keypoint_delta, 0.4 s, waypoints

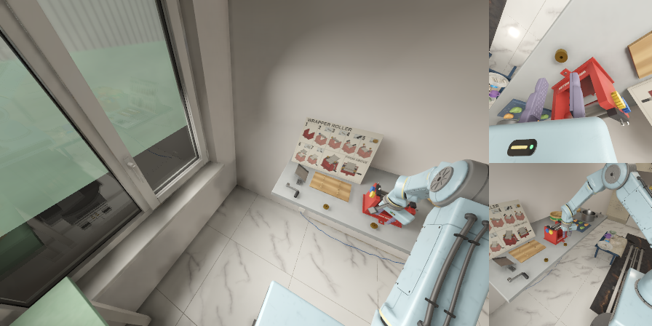R 597 650 380, 4 100 7, -49 -4 87, 36. Base. Camera 749, 0 67 74, 100 0 0

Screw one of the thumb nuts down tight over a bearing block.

R504536509516497499468503465 B500500500
